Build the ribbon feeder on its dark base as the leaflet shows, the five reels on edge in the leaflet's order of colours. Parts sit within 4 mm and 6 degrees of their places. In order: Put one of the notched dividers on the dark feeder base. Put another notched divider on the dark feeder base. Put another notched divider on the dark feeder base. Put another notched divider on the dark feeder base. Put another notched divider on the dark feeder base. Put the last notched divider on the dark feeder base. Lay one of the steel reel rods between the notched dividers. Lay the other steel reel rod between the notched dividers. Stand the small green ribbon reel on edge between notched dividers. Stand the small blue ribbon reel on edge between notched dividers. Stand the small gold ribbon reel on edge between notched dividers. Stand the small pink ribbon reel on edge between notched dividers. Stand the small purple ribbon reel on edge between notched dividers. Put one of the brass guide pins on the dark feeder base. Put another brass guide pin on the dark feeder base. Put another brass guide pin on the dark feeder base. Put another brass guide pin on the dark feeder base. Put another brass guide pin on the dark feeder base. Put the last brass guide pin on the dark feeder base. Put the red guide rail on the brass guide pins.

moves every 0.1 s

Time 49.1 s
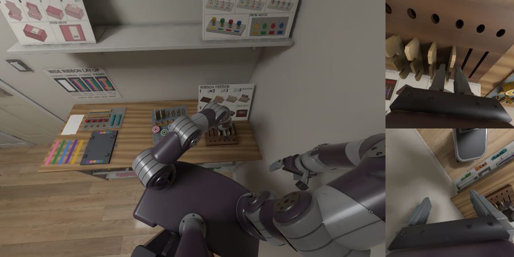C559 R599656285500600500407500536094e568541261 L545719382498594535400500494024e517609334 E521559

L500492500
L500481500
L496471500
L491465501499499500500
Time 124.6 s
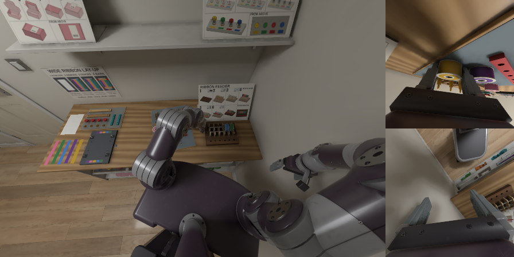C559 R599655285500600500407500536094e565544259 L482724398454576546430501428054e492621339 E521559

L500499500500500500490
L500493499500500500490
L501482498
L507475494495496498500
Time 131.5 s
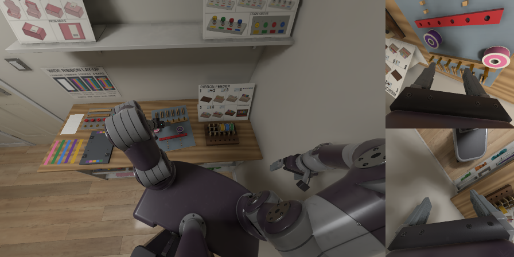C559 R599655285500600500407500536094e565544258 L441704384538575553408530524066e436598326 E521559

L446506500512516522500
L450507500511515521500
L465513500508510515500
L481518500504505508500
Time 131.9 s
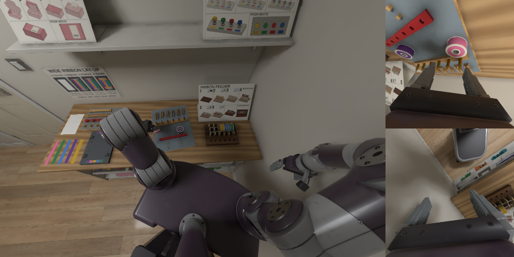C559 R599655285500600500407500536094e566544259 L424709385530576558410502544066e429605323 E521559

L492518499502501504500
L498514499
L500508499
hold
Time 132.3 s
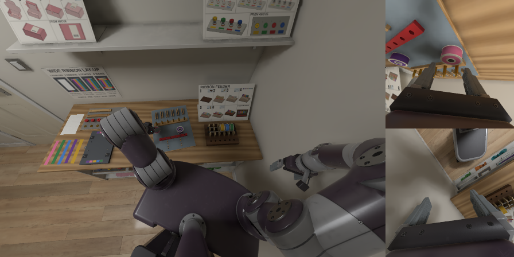C559 R599656285500600500407500536094e566544259 L422715384529576558410500544066e428611323 E521559

hold
hold
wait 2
L502499500
hold
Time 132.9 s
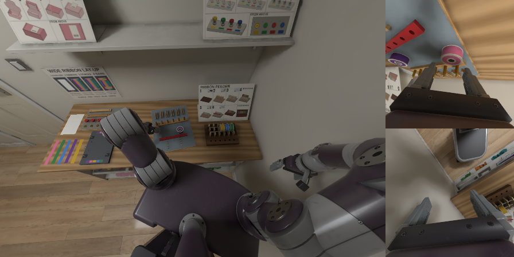C559 R599656285500600500407500536094e566544259 L423715385528576559410500544066e428611323 E521559

hold
hold
L500506499500501500500
L499513499
L499516499
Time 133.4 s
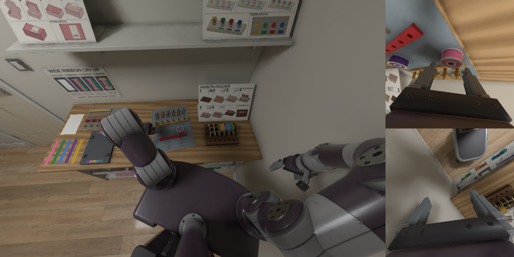C559 R599656285500600500407500536094e566544259 L422718385529576558411500545066e427614324 E521559

L500516499499500500500
L500513499
L501509499
L501504499
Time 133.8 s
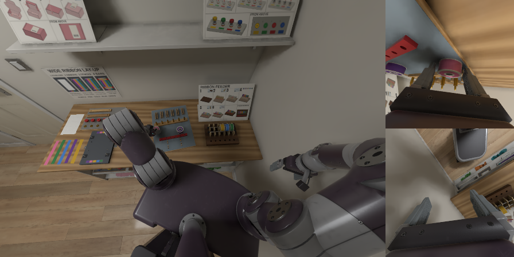C559 R599655285500600500407500536094e566544259 L422724385529576557411501545066e427620324 E521559

hold
hold
L500499499501500500460
L500499499500500500460
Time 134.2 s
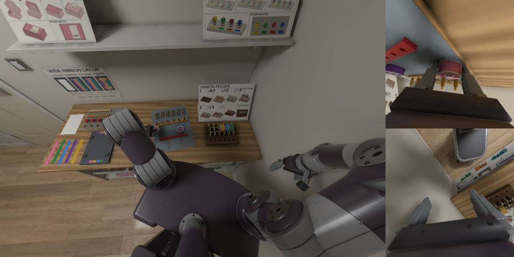C559 R599656285500600500407500536094e566544259 L422724385529576558411500545058e427620324 E521559

L500499499500500500460
L500499500500500500490
L501497500500500500490
L502487499500499500490
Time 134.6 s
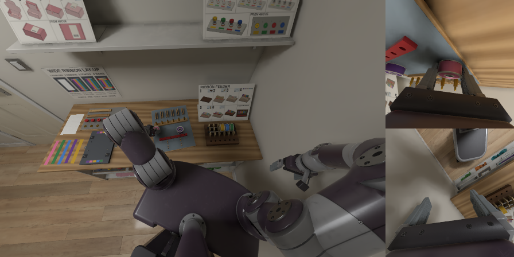C559 R599656285500600500407500536094e566544259 L422724385529576558411500545054e427620324 E521559

L505476499498498499500
L519474498493493495500
L535477497487487491500
L546483497483483488500
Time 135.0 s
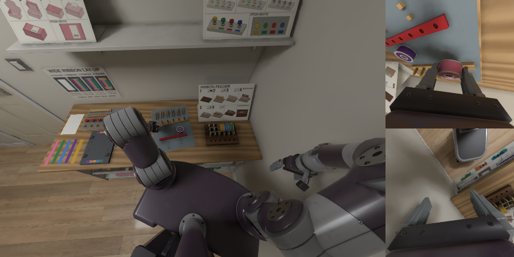C559 R599656285500600500407500536094e566544259 L433713384528581551405514530054e433607326 E521559

L551487497481481487500
L553489497480480487500
L553490496480480486500
L553490496480480486500
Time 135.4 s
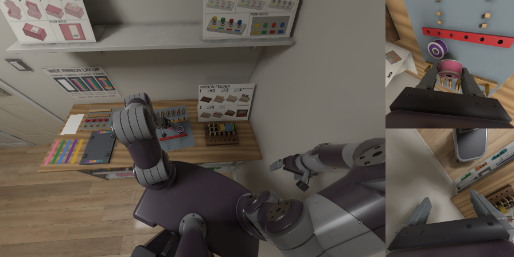C559 R599656285500600500407500536094e565544259 L456709383531588535407536492054e444596334 E521559

L554489496480480486500
L554490496480481486500
L554490497481480486500
L553490497481480486500
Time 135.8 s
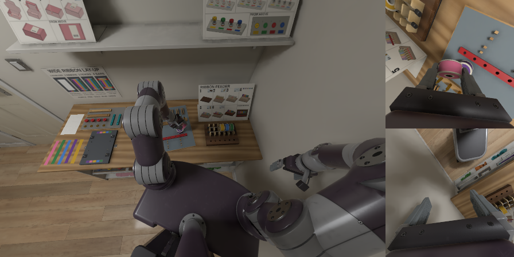C559 R599656285500600500407500536094e565544259 L480705382541589519424545453054e456589344 E521559

L553490497480480486500
L555491497480480486500
L554491497481480486500
L554490498481479486500
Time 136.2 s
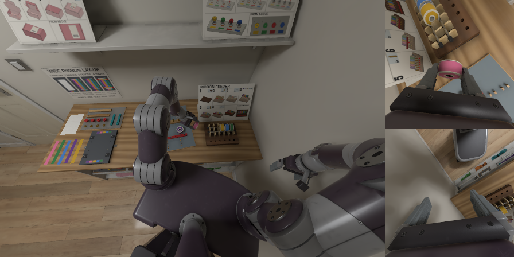C559 R599656285500600500407500536094e565544258 L503701381555584507452538421054e467589349 E521559

L554490498481479486500
L554491498481479486500
L554492499480479485500
L553491500481480485500
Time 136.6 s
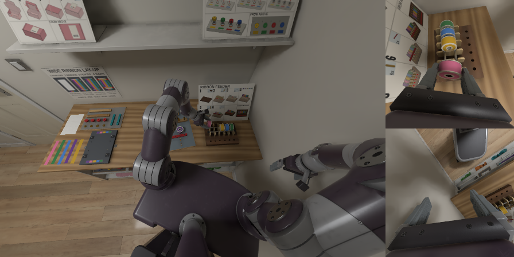C559 R599656285500600500407500536094e565544258 L527698380569572503486517402054e478593351 E521559

L551493500482481487500
L537502499487485490500
L522512499492491493500
L509516500
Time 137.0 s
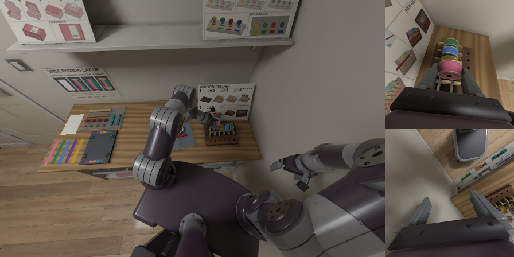C559 R599656285500600500407500536094e565544259 L542701380577564504505500400054e486600350 E521559

L502514500499498499500
L499508500
hold
hold
hold
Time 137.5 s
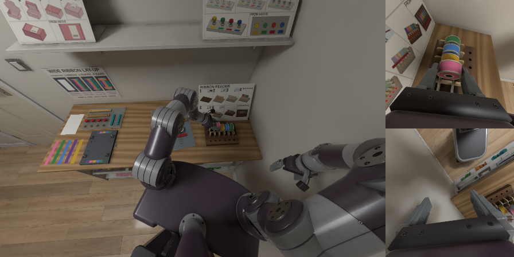C559 R599656285500600500407500536094e565544258 L542704380577564505507499400054e487604351 E521559

hold
hold
L499499499
hold
L499499499
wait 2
L499502499501500498500
L500505499501500496500
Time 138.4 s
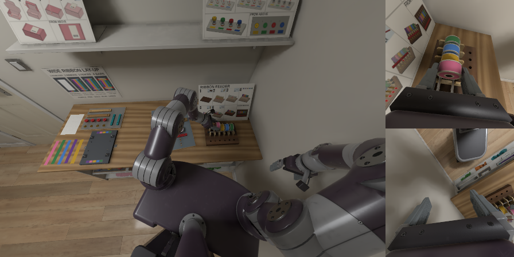C559 R599656285500600500407500536094e565544258 L542704380578563505506500400054e487605351 E521559

L500506499
L500506499500500498500
L499507499
L499508500
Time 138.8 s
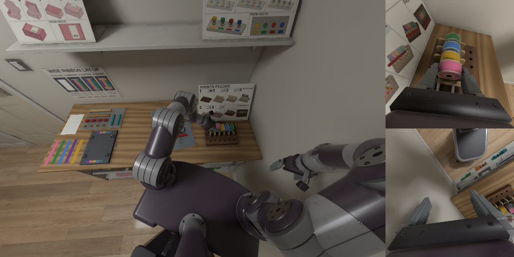C559 R599656285500600500407500536094e565544258 L542707380580560505506499400054e486610351 E521559

L499510499
L500510499
L500506499
L499501499
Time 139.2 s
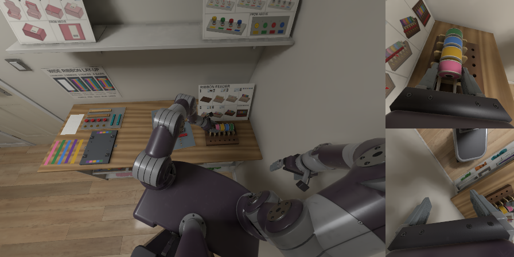C559 R599656285500600500407500536094e565544258 L542711380580560505506499400054e486614351 E521559

hold
hold
L499501498500500501512
hold
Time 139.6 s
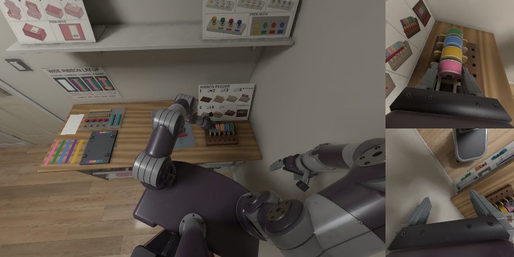C559 R599656285500600500407500536094e565544259 L542712380580560505506500400066e486614351 E521559

L500500499500500500500
hold
L499497499
L499488499
L499478500
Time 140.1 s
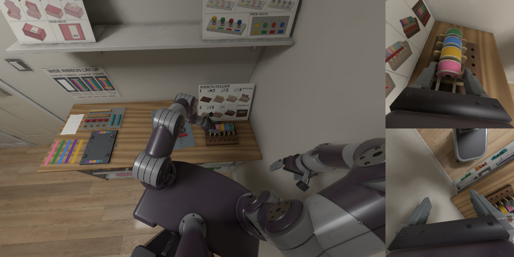C559 R599656285500600500407500536094e565544258 L542710380580560505507500400066e486612351 E521559

L500470500
L498468498499501501500
L489474493498501505500
L479484488496500510500
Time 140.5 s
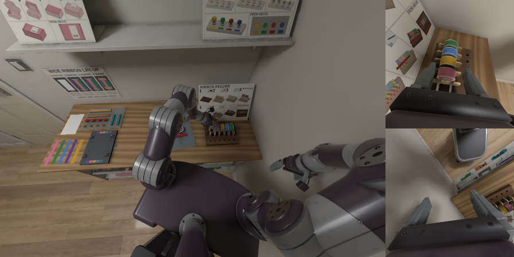C559 R599656285500600500407500536094e565544258 L540698379577563504506499400066e485598350 E521559

L472495484495501514500
L469504482496501516500
L467508481497501517500
L465509480497501518500
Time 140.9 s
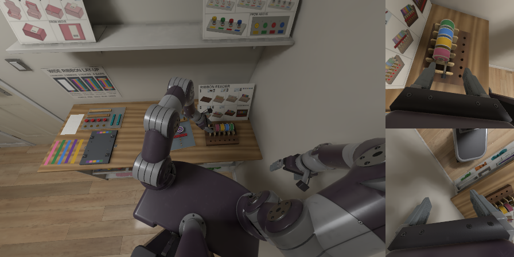C559 R599656285500600500407500536094e565544259 L527698372561579500507495400066e483588348 E521559

L464510481498501518500
L464511481500501517500
L464511481502501517500
L467511482502502516500
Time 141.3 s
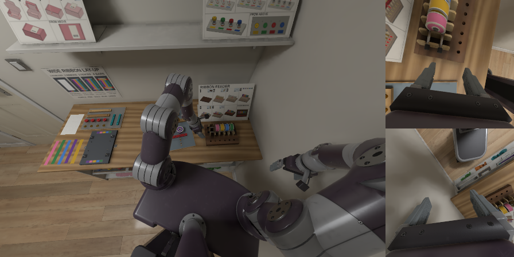C559 R599656285500600500407500536094e565544259 L511703364540592500507496400066e482584346 E521559

L475510486502501512500
L483508491502501508500
L491504495
L497501498500500502500
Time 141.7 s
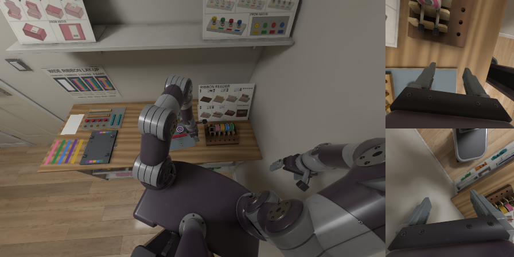C559 R599656285500600500407500536094e565544259 L504707360528596501506500400066e482584344 E521559

hold
hold
hold
L494501499501503503500
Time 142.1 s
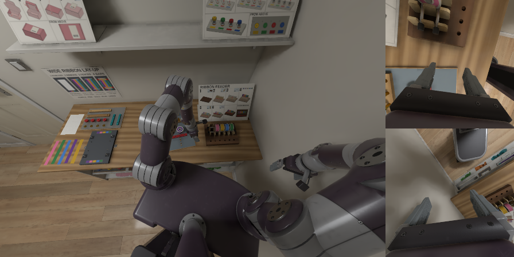C559 R599656285500600500407500536094e565544259 L503707360527596501506500400066e483584344 E521559

L482506500504510509500
L467510503507519518500
L453510510511527526500
L446505520515534531500
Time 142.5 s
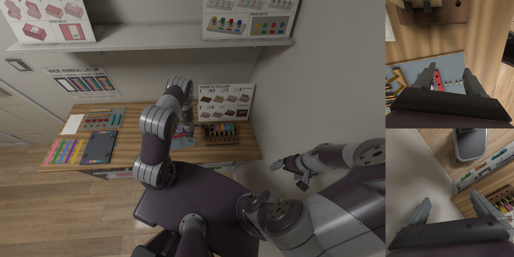C559 R599656285500600500407500536094e565544259 L490711362504600507478508403066e483586344 E521559

Re500499500 L448496531517537534500e504508492
Re500499500 L456486538518536534500e505509492
Re500499500 L468480538517533531500e505508493
Re500499500 L481478534515526525500e505507494
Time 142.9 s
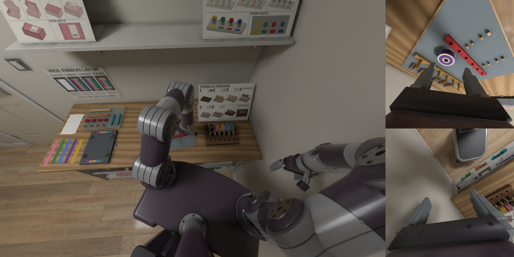C559 R599655285500600500407500536094e565543259 L471706378470587540427507432066e484588341 E521559

Re500499500 L491483523511517517500e504506495
L497490511507509509500
hold
L499498500
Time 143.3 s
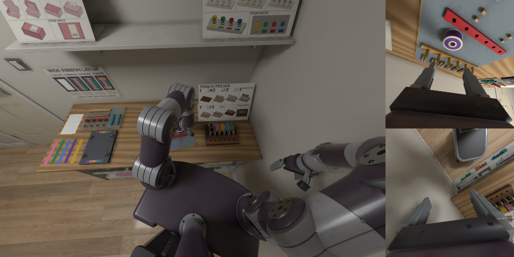C559 R599655285500600500407500536094e565543259 L469701384465576554417501445066e485589340 E521559

hold
hold
L500507499
L500515499500500501500
L499520499
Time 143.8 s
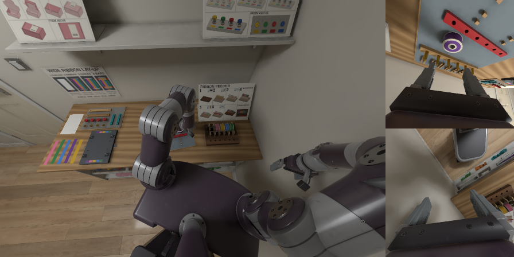C559 R599655285500600500407500536094e566543259 L469705385464576554417500445066e485593341 E521559

L499522499
L499519499
L499514499
hold
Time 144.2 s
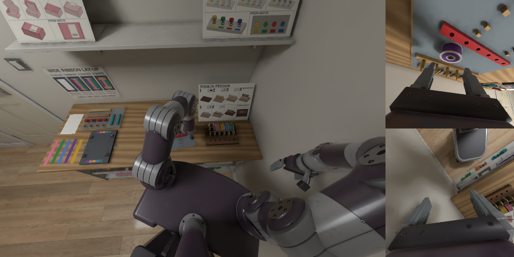C559 R599655285500600500407500536094e565543259 L469713385464576554417500445066e486601342 E521559

L500501498
hold
hold
L501506500
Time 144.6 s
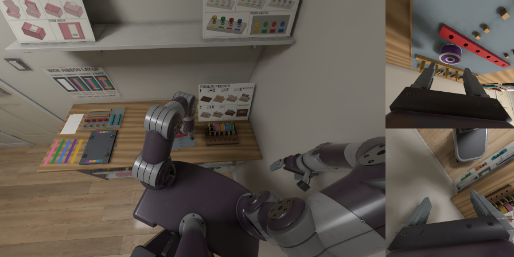C559 R599655285500600500407500536094e565543259 L469714384464576554417500445066e486602342 E521559

L502514500
L501517500
L500517499500500499500
L500514499
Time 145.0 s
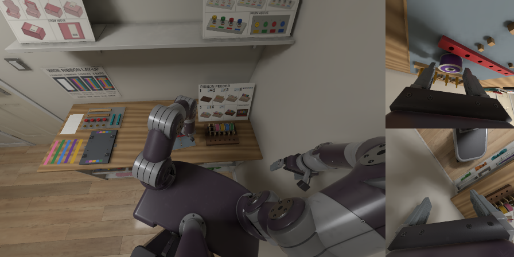C559 R599655285500600500407500536094e565543259 L469721385464576554417500444066e487609343 E521559

L500509499
L500504499500500500500
hold
hold
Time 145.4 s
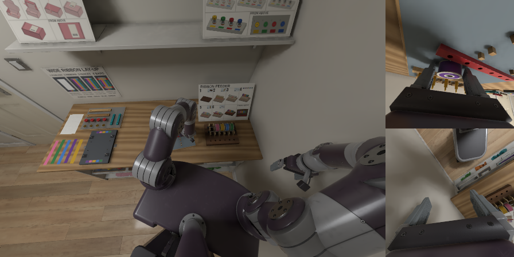C559 R599655285500600500407500536094e565543259 L470724385464576554417500444066e487612343 E521559

hold
L499499499500500500460
L499499499500500500460
L500499500500500500490
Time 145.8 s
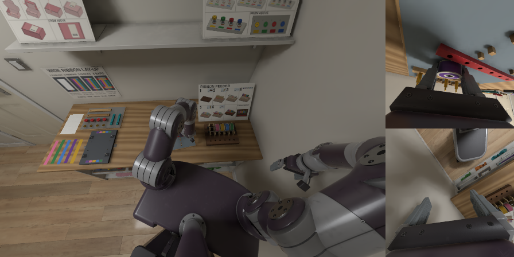C559 R599655285500600500407500536094e565543259 L469724384464576554417500444054e487612343 E521559

L500499500500500500490
L500493499500501500490
L501481499500503501500
L504475500501510504500
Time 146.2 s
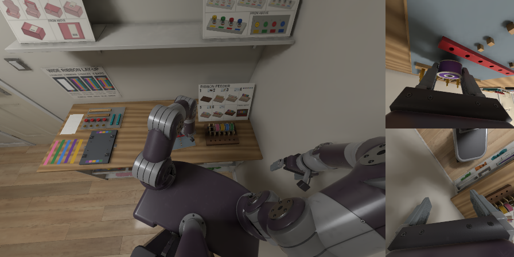C559 R599655285500600500407500536094e565543259 L470719385466576556414499448054e487608342 E521559

L509477501501519509500
L513482502501526512500
L515487502501529512500
L516490502501529512500
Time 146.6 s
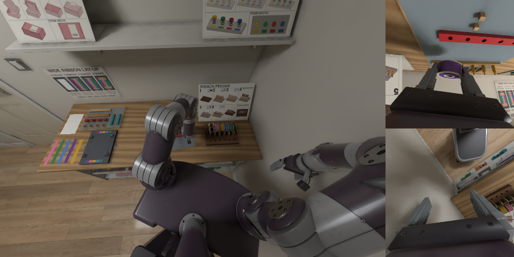C559 R599655285500600500407500536094e565543259 L476712386477570568403483485054e487603340 E521559

L515492501501528513500
L515493501502528513500
L516493501503529513500
L516493500503528513500
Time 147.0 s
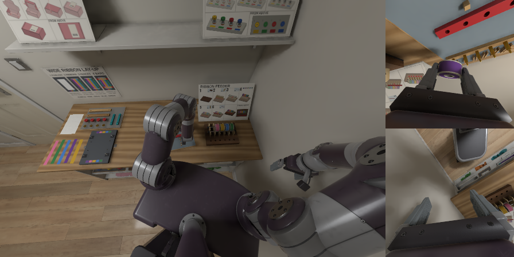C559 R599655285500600500407500536094e565543259 L484709386495565576411463525054e486602340 E521559

L516493500504528514500
L516493500505527514500
L515493500505527514500
L515493499506527515500
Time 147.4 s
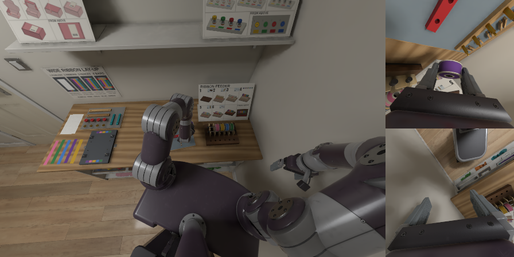C559 R599655285500600500407500536094e565543259 L491706387514560579439442554054e483602340 E521559

L516493499508526515500
L516494499508526515500
L515494499509526515500
L515493499510526515500
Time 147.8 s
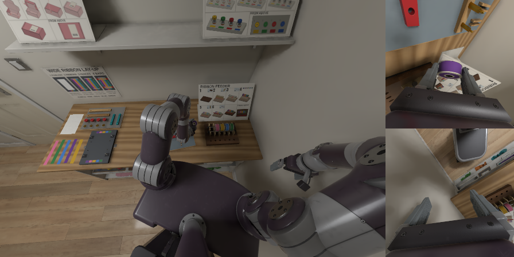C559 R599655285500600500407500536094e565543259 L498703386531555578479424562054e480603341 E521559

L515494498510525515500
L515494499511525515500
L515494499512525515500
L515494498512525515500
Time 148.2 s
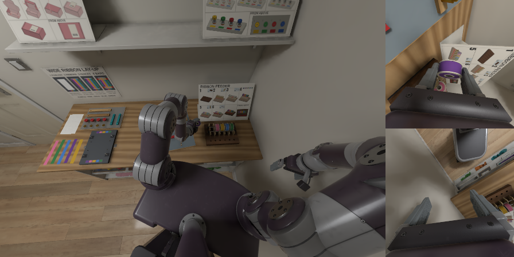C559 R599655285500600500407500536094e566543259 L505701386547551572521415548054e477603342 E521559

L515494498513524514500
L515494498513524514500
L514495497514524514500
L514495497514524514500
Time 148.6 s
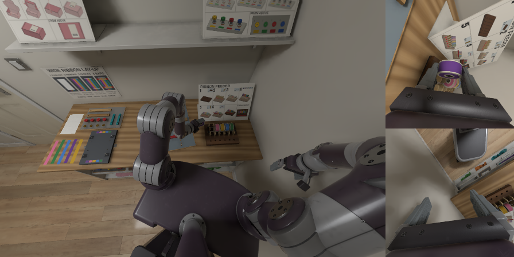C559 R599655285500600500407500536094e566543259 L512699385561549562552416516054e475602342 E521559

L514496497514524514500
L514496497515524513500
L514496497516525512500
L513496497515525512500
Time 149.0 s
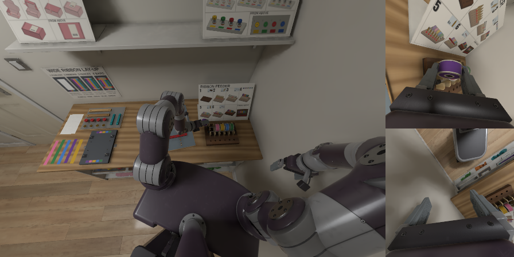C559 R599655285500600500407500536094e566543259 L518698384572550549566430474054e474601343 E521559

L513496497515524511500
L513496496516524510500
L513496496516525510500
L512496497516525510500
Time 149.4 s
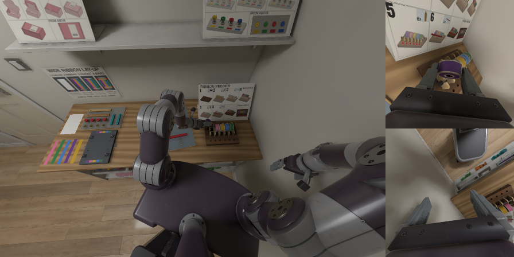C559 R599655285500600500407500536094e565543259 L524696383579552533559452435054e474600344 E521559

L512497497516525509500
L512497496516525509500
L511497495516525509500
L511498496516525509500
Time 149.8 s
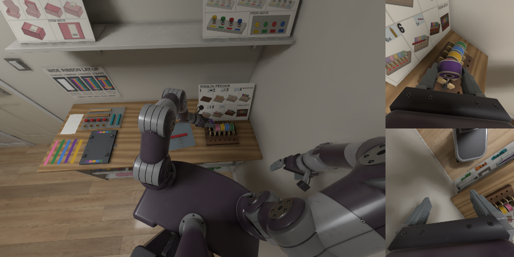C559 R599655285500600500407500536094e565543259 L530696381580558515532479408054e476599345 E521559

L510499497516524509500
L508503497513521507500
L506511497509515505500
L503516498506508503500
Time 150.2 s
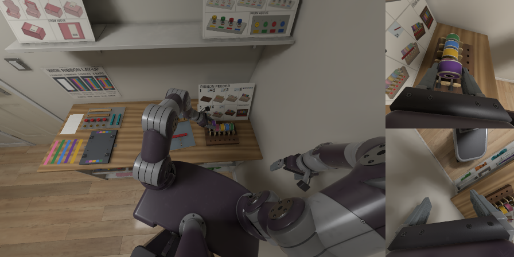C559 R599655285500600500407500536094e565543259 L533699380577564504506499400054e479601346 E521559

L501515499
L499510499
L499504500
hold
